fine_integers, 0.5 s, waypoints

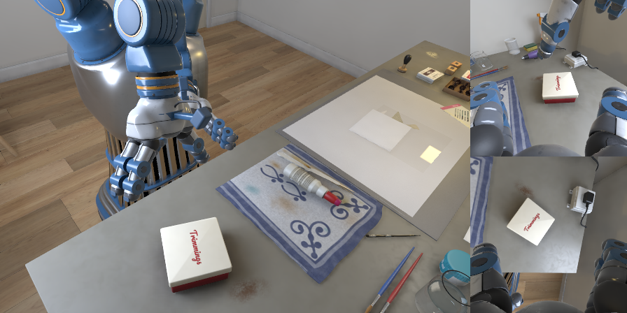R 555 -258 235, 37 -20 -91, 11 -96 26, 115, tips 0 -79 111, 15 77 113, -15 77 113. L 482 -154 180, 86 -41 -31, -43 -90 -2, 115, tips 0 81 110, 15 -75 115, -15 -75 115. Camera 855 -430 593, -49 53 -69, 68 73 8
55517,-25841,23457,28497,2359,5249,11460,0,-7871,11139,1527,7708,11338,-1528,7710,11336,48235,-15382,18007,23009,-5389,16690,11460,0,8085,10985,1520,-7520,11538,-1520,-7519,11538

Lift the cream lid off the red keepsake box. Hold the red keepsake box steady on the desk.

57700,-23779,22057,28461,-5336,7255,11460,0,-7821,11185,1527,7693,11321,-1528,7693,11321,49065,-18608,16007,21703,-5669,18423,11460,0,8128,11025,1520,-8016,11141,-1520,-8015,11141
